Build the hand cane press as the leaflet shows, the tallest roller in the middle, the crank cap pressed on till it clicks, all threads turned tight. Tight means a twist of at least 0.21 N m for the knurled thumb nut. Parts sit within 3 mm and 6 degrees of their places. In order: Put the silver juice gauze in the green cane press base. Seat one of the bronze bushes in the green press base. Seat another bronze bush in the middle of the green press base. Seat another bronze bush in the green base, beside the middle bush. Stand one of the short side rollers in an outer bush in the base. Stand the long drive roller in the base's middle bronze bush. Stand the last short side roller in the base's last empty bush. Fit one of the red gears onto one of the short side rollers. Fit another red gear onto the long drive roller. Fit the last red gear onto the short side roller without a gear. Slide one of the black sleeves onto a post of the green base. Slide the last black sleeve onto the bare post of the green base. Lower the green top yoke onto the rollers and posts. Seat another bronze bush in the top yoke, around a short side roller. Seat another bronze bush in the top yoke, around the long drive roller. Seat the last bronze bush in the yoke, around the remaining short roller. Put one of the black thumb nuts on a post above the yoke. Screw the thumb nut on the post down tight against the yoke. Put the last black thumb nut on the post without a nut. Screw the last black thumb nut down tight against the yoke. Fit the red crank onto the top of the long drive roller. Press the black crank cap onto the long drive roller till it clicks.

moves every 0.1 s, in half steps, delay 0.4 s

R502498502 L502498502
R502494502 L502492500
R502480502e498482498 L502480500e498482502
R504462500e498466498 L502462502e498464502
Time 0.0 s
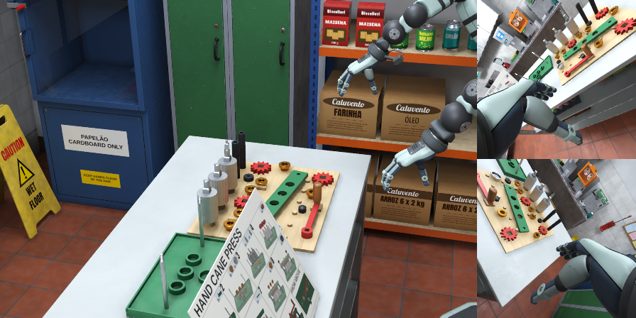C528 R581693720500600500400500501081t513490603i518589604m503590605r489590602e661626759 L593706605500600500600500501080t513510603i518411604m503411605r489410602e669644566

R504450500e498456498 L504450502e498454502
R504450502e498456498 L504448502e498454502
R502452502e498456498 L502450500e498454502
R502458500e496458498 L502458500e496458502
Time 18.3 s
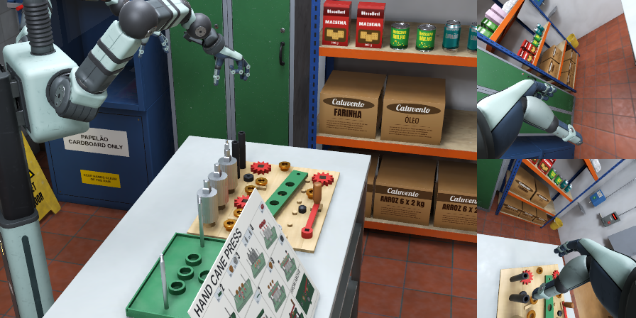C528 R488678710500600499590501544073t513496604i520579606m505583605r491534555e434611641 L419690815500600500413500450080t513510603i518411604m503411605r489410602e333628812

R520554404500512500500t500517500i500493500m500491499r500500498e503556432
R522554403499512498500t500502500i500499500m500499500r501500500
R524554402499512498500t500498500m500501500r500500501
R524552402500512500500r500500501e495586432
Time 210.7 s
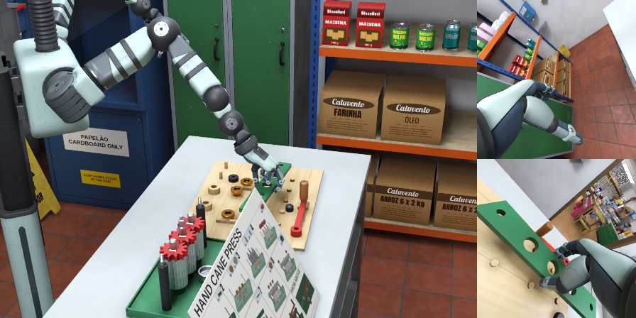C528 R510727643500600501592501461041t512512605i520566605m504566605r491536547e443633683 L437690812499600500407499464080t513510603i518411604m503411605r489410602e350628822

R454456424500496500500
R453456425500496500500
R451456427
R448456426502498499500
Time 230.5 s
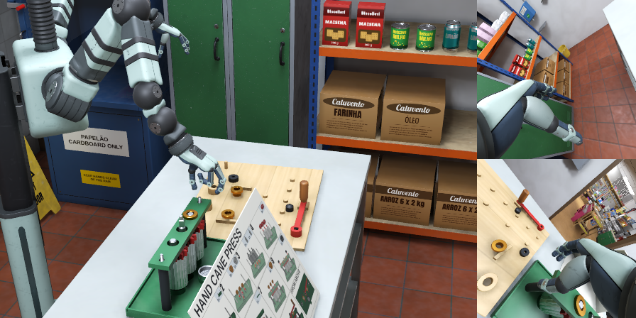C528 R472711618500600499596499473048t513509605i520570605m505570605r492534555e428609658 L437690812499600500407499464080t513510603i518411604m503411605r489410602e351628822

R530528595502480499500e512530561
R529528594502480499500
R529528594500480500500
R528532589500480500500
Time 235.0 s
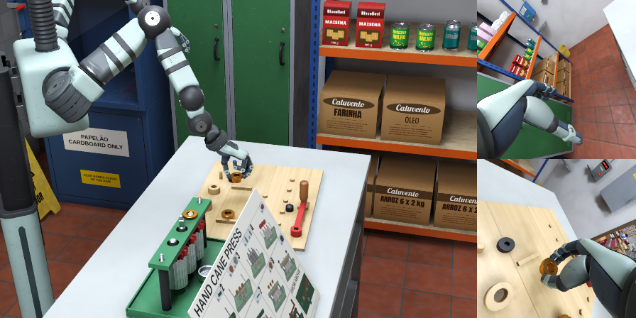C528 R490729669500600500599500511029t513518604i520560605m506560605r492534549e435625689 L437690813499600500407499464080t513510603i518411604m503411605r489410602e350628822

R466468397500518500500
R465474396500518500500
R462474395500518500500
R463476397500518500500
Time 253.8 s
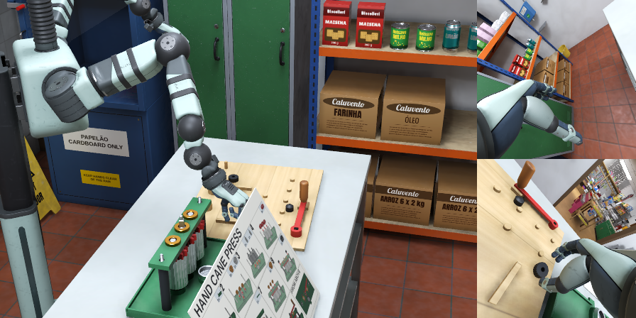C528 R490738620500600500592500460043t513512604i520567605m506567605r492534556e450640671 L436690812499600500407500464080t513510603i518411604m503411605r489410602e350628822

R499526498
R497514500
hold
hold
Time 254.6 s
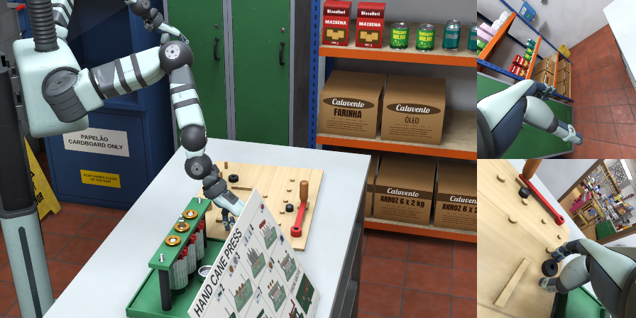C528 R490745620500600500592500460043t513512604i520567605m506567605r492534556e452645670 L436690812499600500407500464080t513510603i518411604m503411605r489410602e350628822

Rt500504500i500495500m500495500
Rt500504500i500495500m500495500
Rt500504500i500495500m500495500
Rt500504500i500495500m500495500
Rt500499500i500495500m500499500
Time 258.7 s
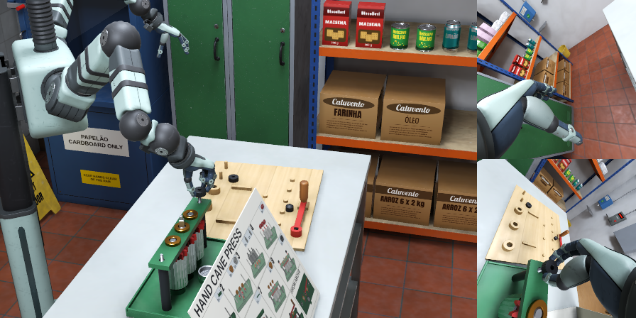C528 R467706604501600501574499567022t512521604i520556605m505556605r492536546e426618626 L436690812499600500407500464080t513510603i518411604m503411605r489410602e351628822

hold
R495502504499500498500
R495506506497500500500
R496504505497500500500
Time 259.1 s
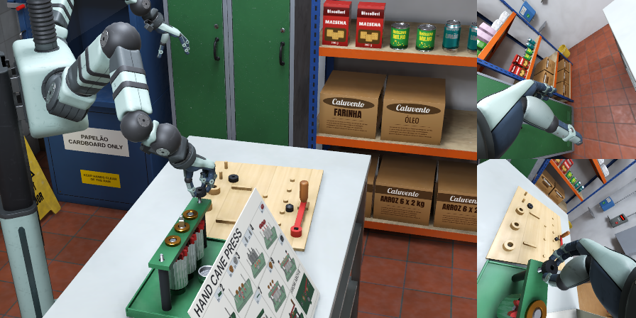C528 R468706604500600501574499568022t512521604i520556605m505556605r492536546e425619625 L437690812499600500407499464080t513510603i518411604m503411605r489410602e351628822

hold
R497502500
R497504500500502500500
R497506500500508500500
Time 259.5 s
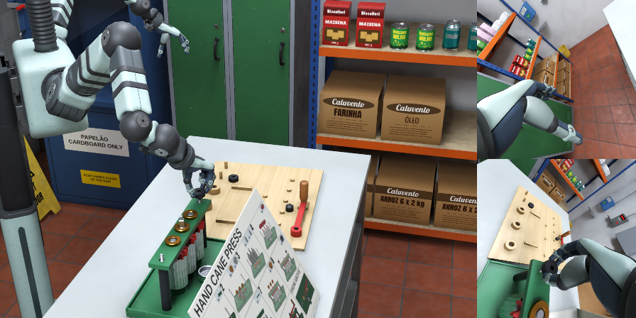C528 R467707605500600499574500568022t512521604i520556605m505556605r492536546e426619626 L437690812499600500407500464080t513510603i518411604m503411605r489410602e351628822

R496506501500514500500
R497506502500524500500
R498506501500534500500
R498506501499546498500t503520493
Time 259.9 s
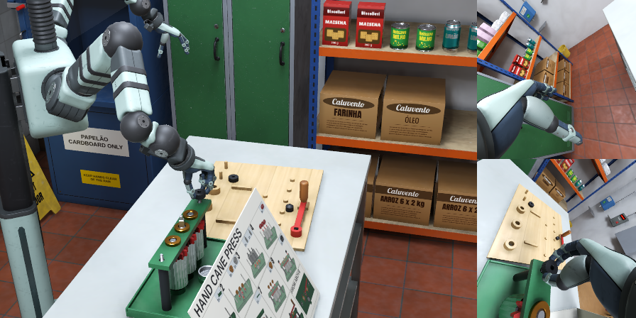C528 R467707605501600499574500567022t512521604i520556605m505556605r492536546e426619626 L436690812499600500407500464080t513510603i518411604m503411605r489410602e351628822

R498506501499560498500
R498506501500576500500
R498504501500590500500
R498504501500598500500
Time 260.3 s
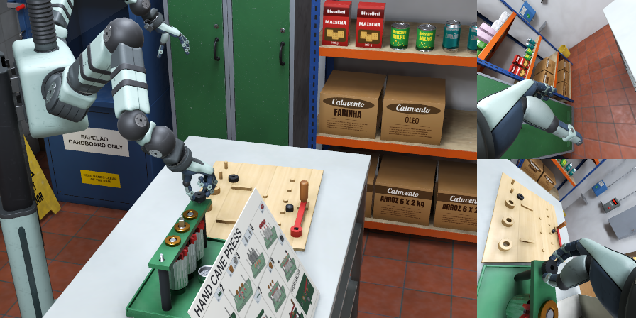C528 R467709605501600499587500550022t512521604i520556605m505556605r492536546e427617629 L437690812499600500407500464080t513510603i518411604m503411605r489410602e351628822

R498504501500602500500
R497504502500602500500e526510629
R496504501500602500500e509508609
R497504500500604500500
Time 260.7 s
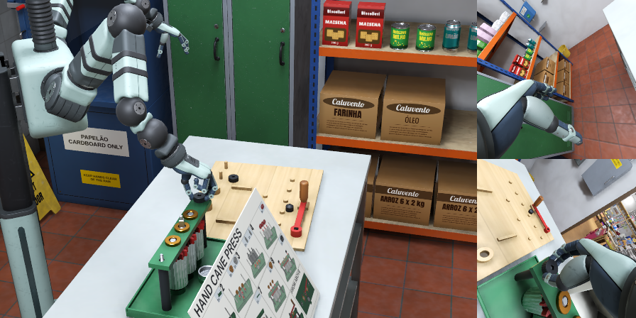C528 R467710605501600498600499493022t512521604i520555605m505556605r492536546e428612641 L436690812500600500407500464080t513510603i518411604m503411605r489410602e351628822

R497504500500606500500
R497504500500606500500
R497504500501608502500
R497504500501608502500
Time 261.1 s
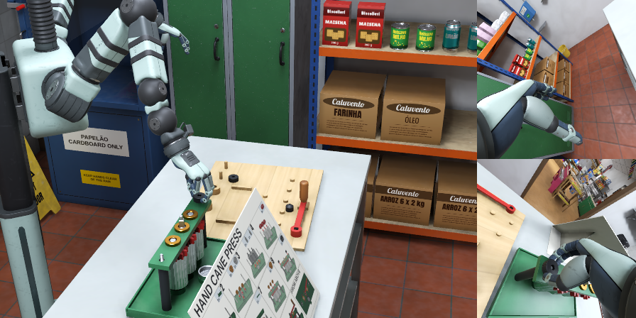C528 R467710605500600498569498428022t512522604i520556605m505556605r492536546e431612665 L437690813499600500407499464080t513510603i518411604m503411605r489410602e351628822

R497504500500608500500
R497504500500606500500
R497504500503606500500
R497502500503606500500
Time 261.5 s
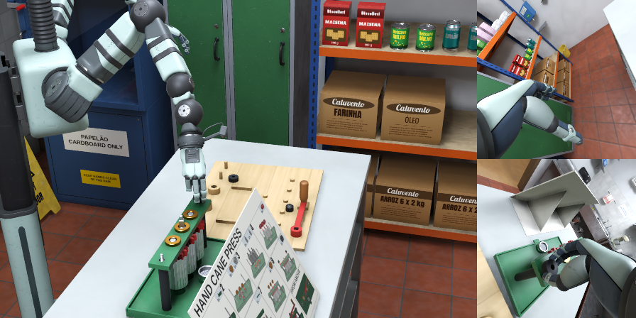C528 R467710605500600498499498400022t512522604i520556605m505556605r492536546e435620680 L437690813499600500407499464080t513510603i518411604m503411605r489410602e351628822

R497502500503602500500
R497502500503568500500
R497502500503528500500
hold
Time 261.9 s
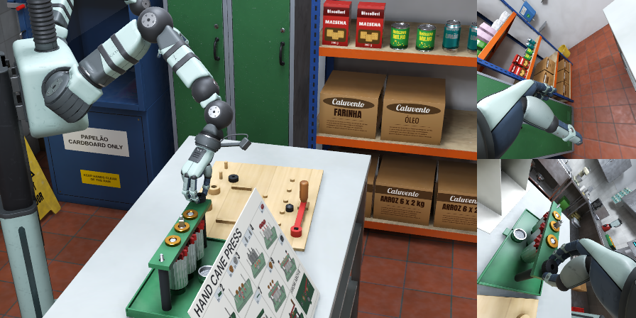C528 R467710605500600498429499430022t513521604i520556605m505556605r492536546e440623671 L436690813499600500407500464080t513510603i518411604m503411605r489410602e350628822

hold
R497500500500500500500t502516496i498492498m500492497
R496498498t501506499i499497499m500497499
Rt499500500i500501500m500501500
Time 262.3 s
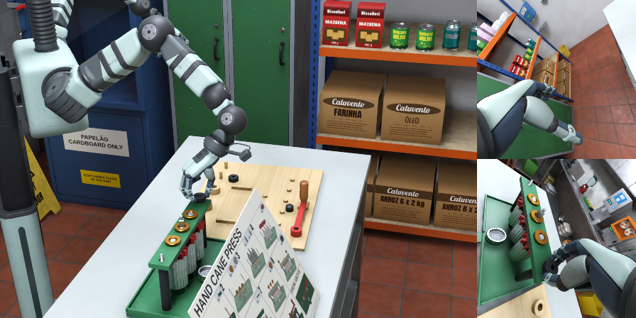C528 R467710604500600499407499463022t512521604i520555605m505556605r492536546e442624657 L436690812499600500407500464080t513510603i518411604m503411605r489410602e350628822

R497498500502490499500t500500499
R497498500502454499500t500500499i500501500m500501500
R497500502500414500500i500501500m500501500
R497500502498394501500t500498500i500503500m500503500
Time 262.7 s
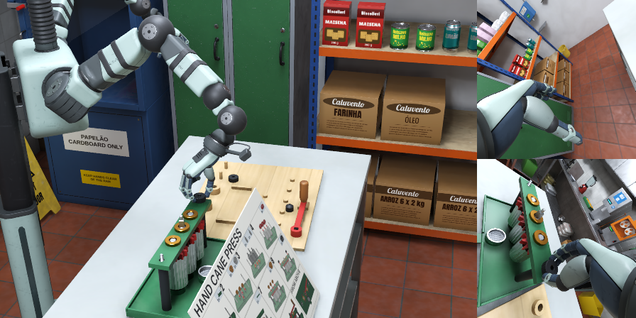C528 R467710604500600498407499463023t512520604i520556605m505556605r492536546e442624657 L437690812499600500407499464080t513510603i518411604m503411605r489410602e350628822

R495498504500388500500t499496500i500506500m500506500r500499502e478492586
R496498501500388500500t500495501r500498505
R497500500500388500500t500498501r500498507
R500500497500388500500
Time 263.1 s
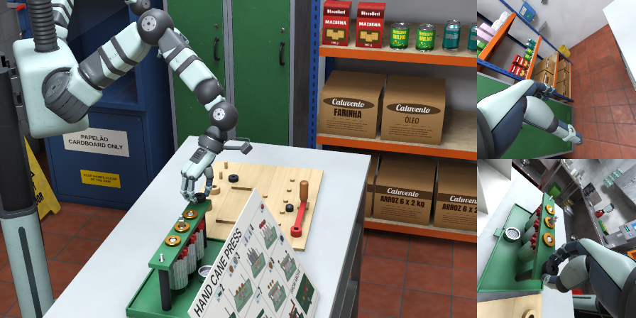C528 R467710604500600499431499428027t513518603i520557605m505558605r492536546e441623666 L437690812499600500407499464080t513510603i518411604m503411605r489410602e350628822

R500498497500388500500r500500504
R500500497500392500500i500501500
R500500497500398497500r500500502e484468414
R500500497502398499500e498488408
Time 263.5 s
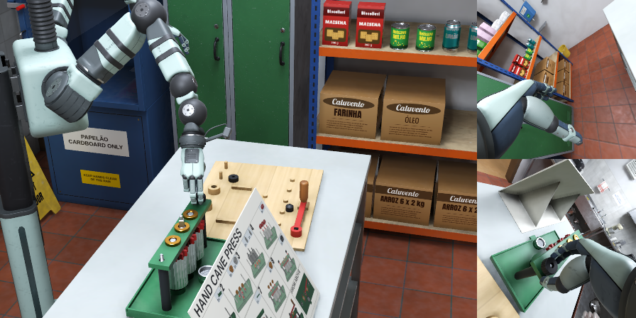C528 R466710605500600499506499400036t512514604i520563605m505563605r492534552e436620679 L436690813499600500407499464080t513510603i518411604m503411605r489410602e350628822

R499500498500396500500e506502400
R500498497499392498500
R500498497499388498500e482508372
R498498497500386500500
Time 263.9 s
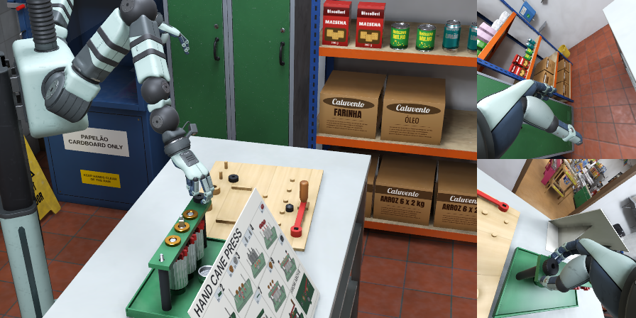C528 R467710605500600500574499433036t512515605i520564605m505564605r492534555e431612667 L436690812499600500407499464080t513510603i518411604m503411605r489410602e351628822

R496500498500386500500
R497500500500386500500
R498500501500386500500t500501500e489546417
R497500500500386503500t500504500i500497500m500496500e481546419
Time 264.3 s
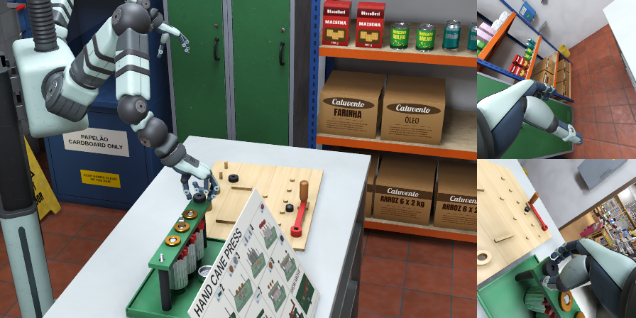C528 R467710605500600499600500506036t512515605i520564605m505564605r492534555e429613644 L436690812499600500407499464080t513510603i518411604m503411605r489410602e351628822

R497498500500388500500t500505500i500496500m500495500e479550423
R497496500500418500500t500505500i500496500m500495500
R497498500500464500500t500505500i500496500m500495500
R498498504t500504500i500496500
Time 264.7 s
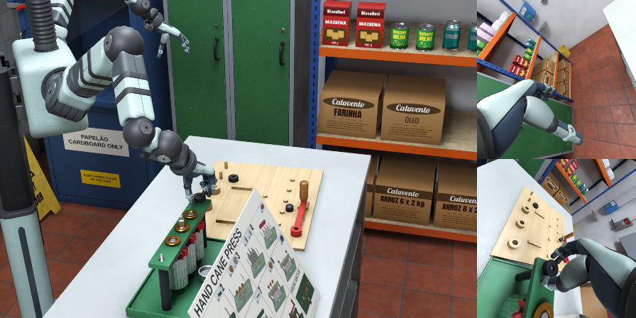C528 R467710605500600499562500578036t512515605i520564605m505563605r492534555e427621624 L437690812499600500407499464080t513510603i518411604m503411605r489410602e351628822

Rt500501500i500501500m500499500
R497498502500530500500t502518495i499493499m500493497r500500499
R497500502500574500500t504533487i498486496m500487494r500500497
R497498502500602500500t505535484i498484495m499485493
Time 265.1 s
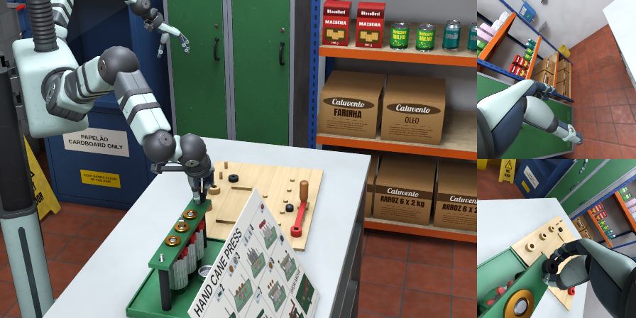C528 R467710604500600500519500598026t513520605i520559605m505558605r492534555e425629613 L437690812499600500407500464080t513510603i518411604m503411605r489410602e351628822

R498496504500612500500t505532486m499485494
R498496504500614500500t505528489i498487496m499486495r500500498e509452577
R498496504499614498500t505525491i498488497m500488496r500500498
R500498503499614498500t505521493i499491498m500490497r500500498
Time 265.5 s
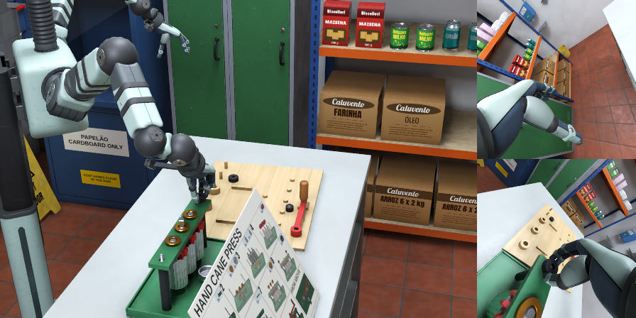C528 R467711604500600500551500586022t511522604i520557605m505556604r492534554e424624617 L437690812499600500407500464080t513510603i518411604m503411605r489410602e351628822

R500498503500614500500t504517495i499494498m500493497r500500498
R498498501500612500500t503513497i500496499m501495498r500500498e530490628
R498498501499610498500t503510498i500497499m501497499r500500498e525498627
R498500501499608498500t503507499i500498500r500501498e504494600
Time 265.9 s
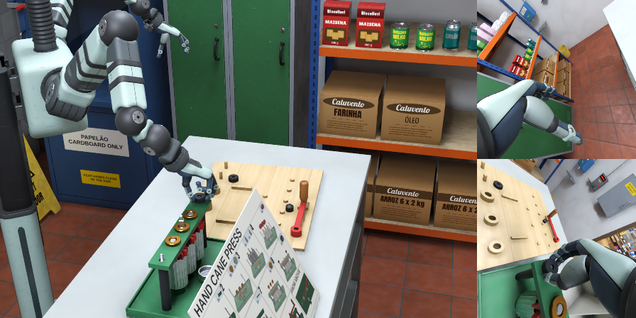C528 R467710604500600499598500521022t511522604i520557605m504555605r492534551e424614632 L437690812499600500407500464080t513510603i518411604m503411605r489410602e351628822

R498498501499608498500t503510498i499497500m500496499e496496574
R497498500499610498500t504513497i499496499m499494498
R497498500499612498500i499494499r500501499
R499498498498614501500t503512497
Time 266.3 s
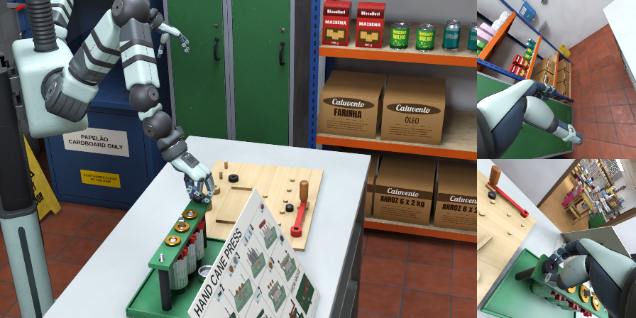C528 R467710604500600499583500444023t511521605i520557605m505556605r492534549e428610655 L437690812499600500407499464080t513510603i518411604m503411605r489410602e351628822

R499498498498614501500m500494498
R498498497499616498500t503513497r500501499
R498498497499614498500t503512497
R498498497500614500500t501507499i500497499m500497499
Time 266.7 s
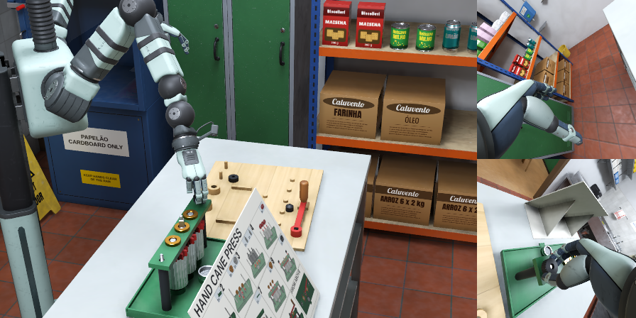C528 R467710605500600500517500401023t512521605i520558605m505556605r492535548e430612670 L436690812499600500407500464080t513510603i518411604m503411605r489410602e351628822

R498498497500614500500t500501500i500501500m499500500r500499501
R496496495500594500500t500500499m500501500
R495496496500550500500t501500500i500501500m500501500
R496498498500516500500t501500500i500502500m500501500
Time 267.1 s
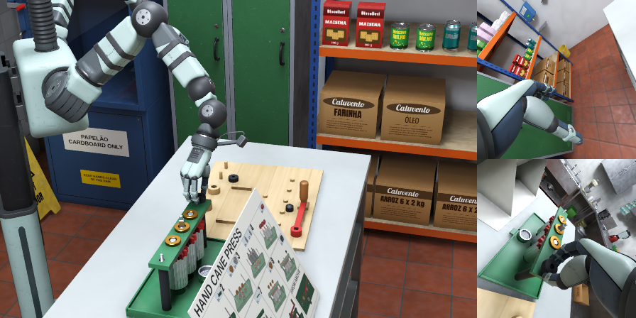C528 R467710605500600499439499421023t512521605i520558606m505556605r492536547e437619668 L436690813499600500407500464080t513510603i518411604m503411605r489410602e350628822

R496498501i500502500m500502500
Rt502498500i500505500m500505500
Rt502496499m500506500r500499503
Rt502496499r500499505
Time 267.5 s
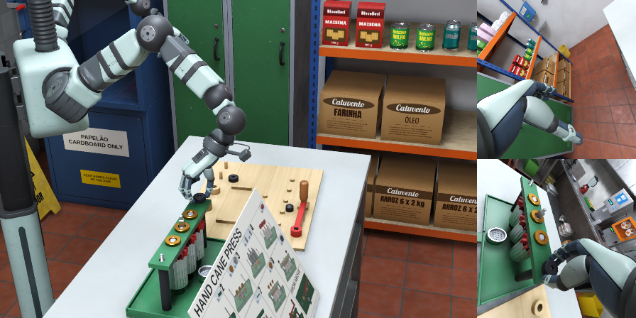C528 R467710604500600499407500463027t511518605i520558605m505557605r492535548e441623655 L437690812499600500407500464080t513510603i518411604m503411605r489410602e350628822

R498500497t501498500
Rm501501500r500499505
Rt500501500
hold
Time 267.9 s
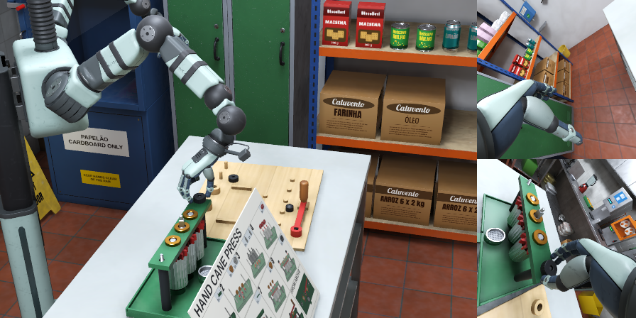C528 R467710605500600499407500463035t512515605i520563605m505562605r492535549e441624654 L436690812499600500407500464080t513510603i518411604m503411605r489410602e350628822

hold
hold
R498500501500492500500
R500500500500454500500
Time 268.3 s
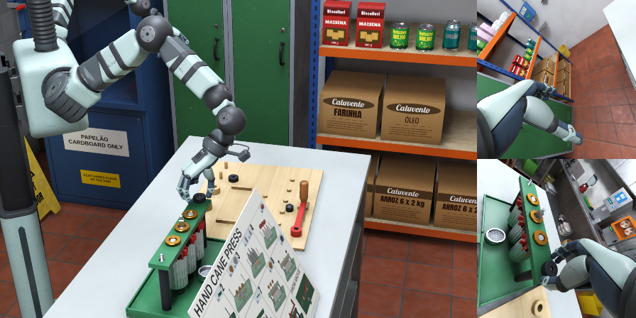C528 R467710604500600499407500463036t513515604i520564605m506564605r492533555e441624654 L437690812499600500407500464080t513510603i518411604m503411605r489410602e350628822

R498498501500412500500
R498496504500392500500
R495496504499388498500
R496498501499388498500
R498500497500388500500r500500501e469474529
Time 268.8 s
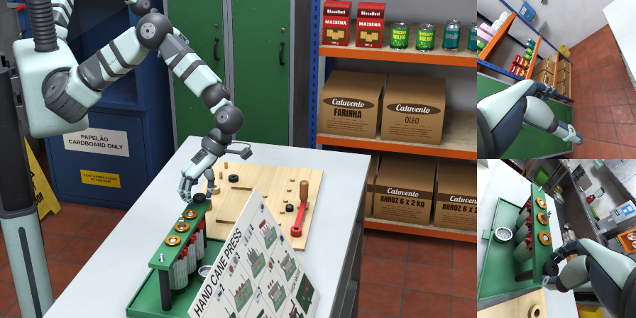C528 R467711604500600499418499443036t513515604i520564605m506564605r492533555e441623657 L437690812499600500407499464080t513510603i518411604m503411605r489410602e350628822

R500502497500388500500
R502500499500388500500
R499500498500390500500
R499500498500392500500e484480427
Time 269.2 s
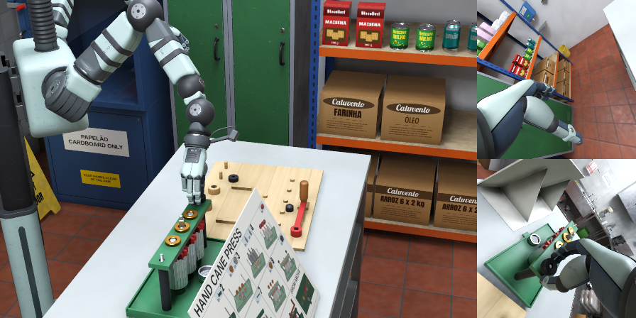C528 R466710605500600499486499401036t513515604i520564605m506564605r492533555e434616671 L436690813499600500407499464080t513510603i518411604m503411605r489410602e350628822

R499500498500392497500e505504431
R500498497500392497500e515518421
R502498496499390498500
R499498496500388500500e485518383
